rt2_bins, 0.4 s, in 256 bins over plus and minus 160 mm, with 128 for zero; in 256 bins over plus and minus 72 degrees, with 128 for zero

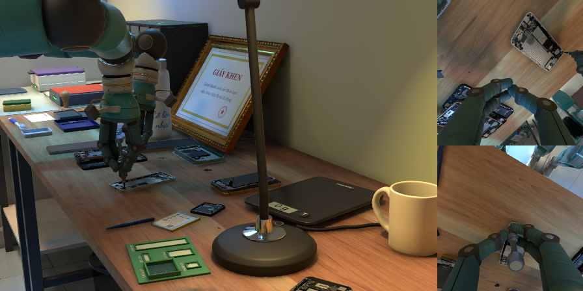R 512 -124 63, 0 -1 -100, -49 87 -1, 4, tips 0 -11 145, 12 10 146, -12 11 145. L 581 20 57, -28 -12 -95, -70 -65 29, 0, tips 0 4 144, 12 -4 146, -12 -5 146. Base. Camera 172 -1256 391, 43 87 -25, 90 -45 -2

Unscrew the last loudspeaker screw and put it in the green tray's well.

0 128 128 130 128 128 128 255 128 128 128 128 128 128 128 128 128 128 128 128 128 128 128 255 128 128 128 128 128 128 128 128 128 128 128 128
